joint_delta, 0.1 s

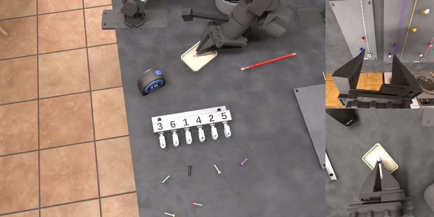R joints 68 18 110 69 101 -31, 196 -112 36, 7 -34 -94, -98 -18 0, 7. L joints 1 22 80 76 90 -3, 393 295 112, 3 0 -100, 8 100 0, 75. Camera 638 -209 728, -36 -1 -93, 0 100 -1

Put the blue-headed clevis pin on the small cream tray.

R500500500500500500493
